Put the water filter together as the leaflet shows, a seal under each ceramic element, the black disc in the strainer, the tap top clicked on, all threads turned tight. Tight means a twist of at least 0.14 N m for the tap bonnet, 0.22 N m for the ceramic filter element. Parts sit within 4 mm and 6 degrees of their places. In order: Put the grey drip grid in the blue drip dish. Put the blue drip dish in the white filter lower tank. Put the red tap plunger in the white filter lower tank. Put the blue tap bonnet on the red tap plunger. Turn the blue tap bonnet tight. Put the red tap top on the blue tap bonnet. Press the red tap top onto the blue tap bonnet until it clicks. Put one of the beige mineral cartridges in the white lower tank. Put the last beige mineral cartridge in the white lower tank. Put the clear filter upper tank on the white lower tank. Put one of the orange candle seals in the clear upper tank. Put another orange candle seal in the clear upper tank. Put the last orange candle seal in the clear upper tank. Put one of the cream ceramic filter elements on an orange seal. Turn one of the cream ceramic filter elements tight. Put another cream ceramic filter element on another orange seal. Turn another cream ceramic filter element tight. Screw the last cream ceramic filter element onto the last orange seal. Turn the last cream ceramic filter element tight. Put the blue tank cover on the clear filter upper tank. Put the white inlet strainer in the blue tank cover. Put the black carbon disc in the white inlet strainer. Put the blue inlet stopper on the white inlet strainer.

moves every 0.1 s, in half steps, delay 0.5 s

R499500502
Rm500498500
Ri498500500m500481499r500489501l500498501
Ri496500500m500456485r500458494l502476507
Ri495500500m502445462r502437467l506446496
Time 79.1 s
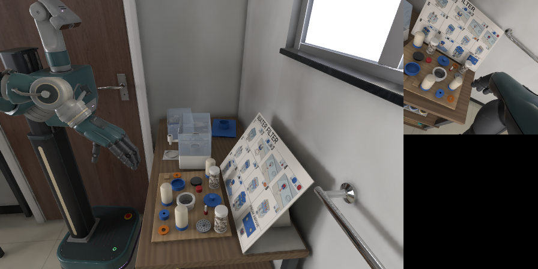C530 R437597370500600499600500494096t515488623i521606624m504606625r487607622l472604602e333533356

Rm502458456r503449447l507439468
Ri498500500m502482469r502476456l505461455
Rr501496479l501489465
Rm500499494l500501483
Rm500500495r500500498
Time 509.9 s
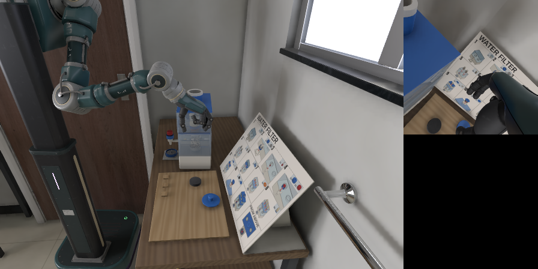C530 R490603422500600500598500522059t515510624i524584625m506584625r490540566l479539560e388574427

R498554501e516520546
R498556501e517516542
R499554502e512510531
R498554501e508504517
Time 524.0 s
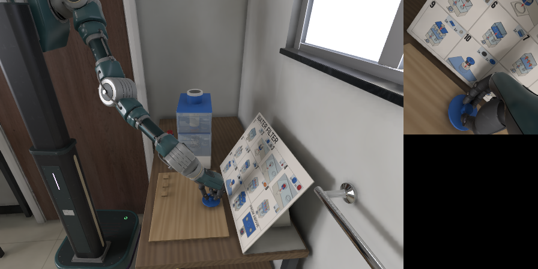C530 R505654395500600500598500522014t515532624i524560625m506561625r490540561l480539555e424568431

R489406545500496500500t502512496i499493498l500501499
R487392552500494500500t502514496i499492498m500494498r499501499l500501499
R488386557500492500500e466514511
R488384557499492502500i498492497r499501499l500501499e479508508
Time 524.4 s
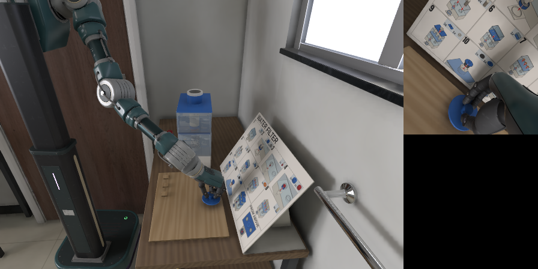C530 R505648397500600500597500523013t515532624i524560626m506561625r490540558l479539553e418571432

R490384557501494502500r500502499e489504503
R490384557502494501500e497500497
R488386557502494501500e504496493
R488384557502492501500e514492489
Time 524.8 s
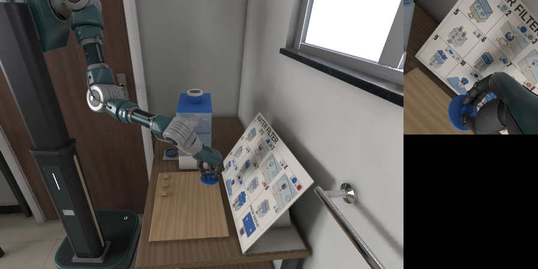C530 R503629405500600500597500525013t515532624i524560626m506561625r490541557l478541552e407576436

R489384559502492501500e525488486
R488386563502492501500e531486488
R486398577499490502500e535488494
R482412591499488502500e537494502
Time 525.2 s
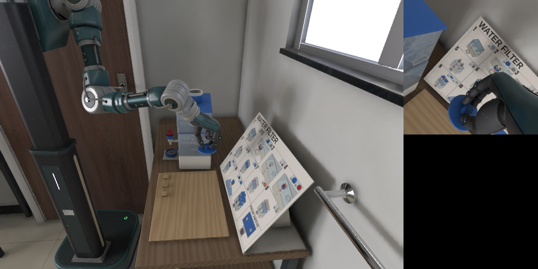C530 R500605417500600499596500529013t515532624i524560625m506560625r490543556l478542551e404577436

R479436606502488501500
R476458618502486501500
R476478624502486501500
R477492620500486500500e508506523
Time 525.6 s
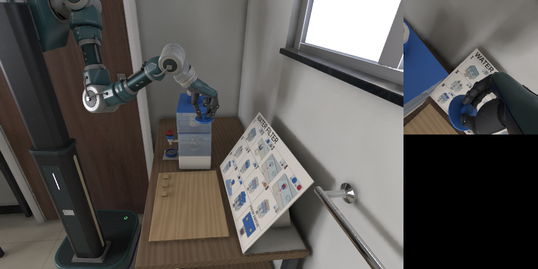C530 R498581429500600500594500534013t515532624i524560625m506560625r490543556l478542551e409575434

R478500604500488500500e503500505
R481506580502490501500e501500502
R488516549502492501500
R495522524
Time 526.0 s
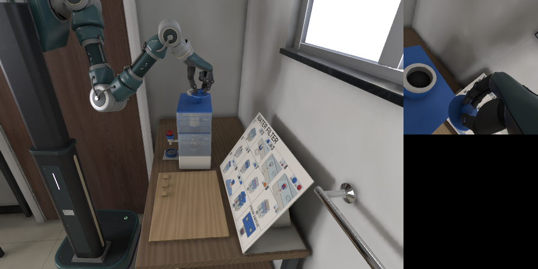C530 R493569455500600500590500544013t515532624i524560625m506560625r490543556l478542551e413577439

R498516508
hold
hold
hold
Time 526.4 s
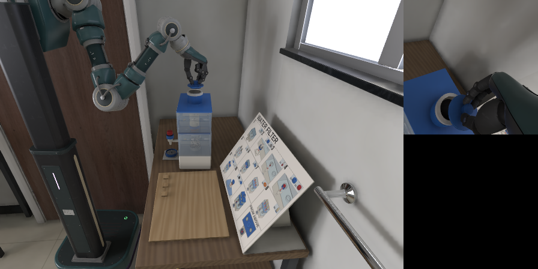C530 R489570472500600499587500550013t515532624i524560625m506560625r490543556l478542551e412578441

R498500499
R497500497502500499500
R497502497505500497500
R496504499
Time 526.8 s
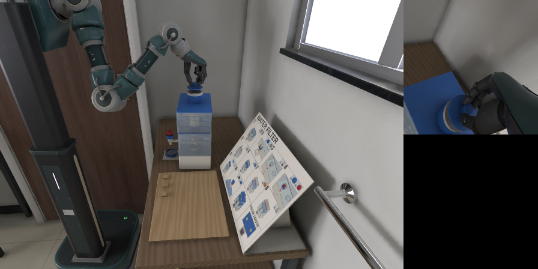C530 R489572473500600500586500550013t515532624i524560625m506560625r490543556l478542551e411578441

R498508501
R497510503
R498510501t500513496
R498508501
R498508501
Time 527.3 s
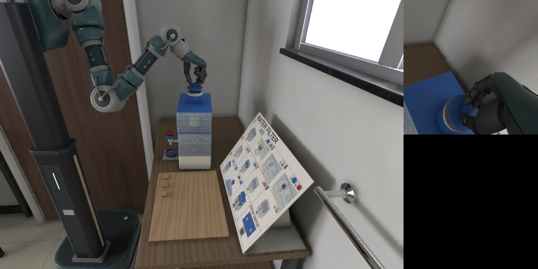C530 R489573472501600502586498550013t515532624i524560625m506560625r490543556l478542551e409579441

R498508501
R498506501
hold
hold
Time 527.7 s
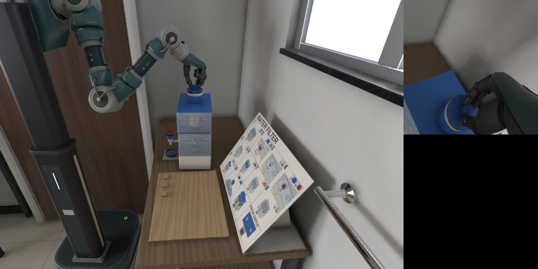C530 R489575473501600502586498551013t515532624i524560625m506560625r490543556l478542551e407579442

hold
hold
R499500502500498500500t501507498i499496499m500497499
Rt500501500i500499500m500499500
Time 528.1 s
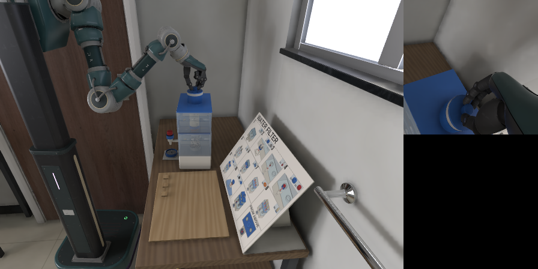C530 R489577473501600502586498551013t515532624i524560625m506560625r490543556l478542551e406579442

R498500501500498500500t500499500i500501500m500501500
Rt500499500i500502500m500502500
Rt500498500i500502500m500503500
R498498501t500498500i500503500m500503500
R498480501500502500500t500496500i500505500m500505500r500498504l500499503
R498460499t500497500r500499503
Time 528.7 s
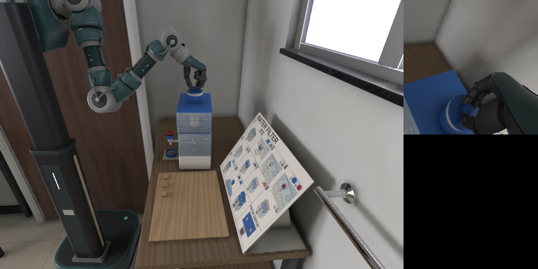C530 R489576473501600502586498552015t515531624i524561626m506561625r490543556l478542551e407579442

R496442493500502500500r500498507l501498506
R492436479t500498500i500502500m500502500r500500504e537474465
R481452438t500493500i500507500m500507500r500500504l500500503e498462427
R471476398t500488500i500512500m500512500r500500502l500500502e461468420
R464490375t500484500i500516500m500516500r500500502l500500502e445478440
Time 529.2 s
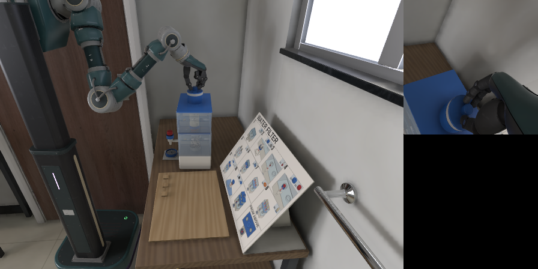C530 R489573472501600502586498551025t515527624i524566626m506567625r490542559l478541553e409578441

R465494375t500482500i500517500m500517500e450484456
R471496394t501482500i500517500m500517500r500499501
R477496414t501484500i500515500m500515500r500499501
R484496441
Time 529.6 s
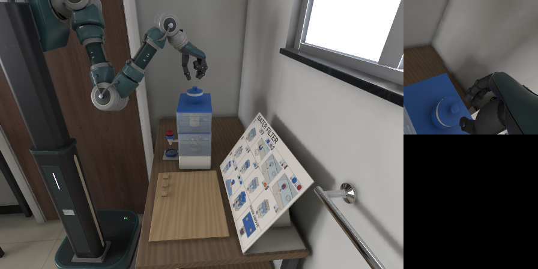C530 R486563460501600502586498550038t514521624i524573626m506574625r490541563l478540557e409572429

R488498461r500500501
R492500483t500499500
R497498497
hold
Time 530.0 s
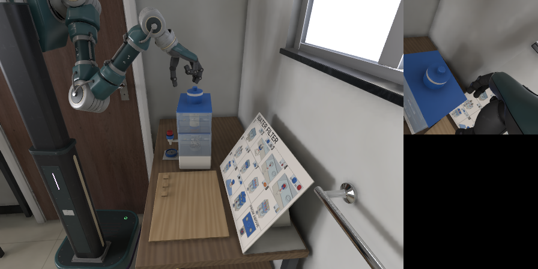C530 R480562437501600503586498551081t515499625i524595626m506595625r490541565l478539559e400569421

hold
R497500503
hold
hold
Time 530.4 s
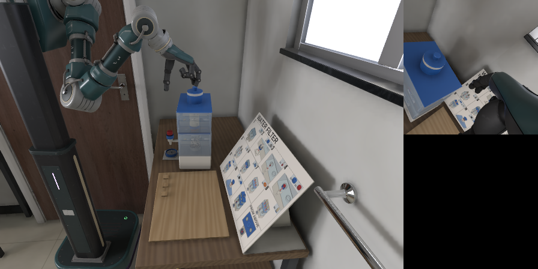C530 R479562431501600503586498551090t515494624i524599626m506599625r490541566l478539559e398568419

R497500503
hold
R497500503
hold
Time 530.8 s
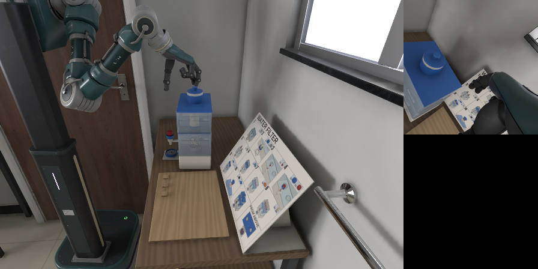C530 R479562431501600503586498551090t515494624i524599626m506599625r490541566l478539559e398568419

hold
hold
hold
hold
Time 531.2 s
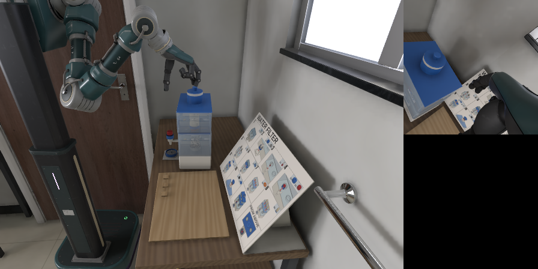C530 R479562431501600503586498550090t515494624i524599626m506599625r490541566l478539559e398568419

hold
hold
hold
hold
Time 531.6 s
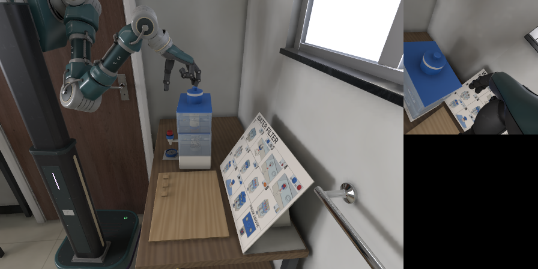C530 R479562431501600503586498551090t515494624i524599626m506599625r490541566l478539559e397568419

done
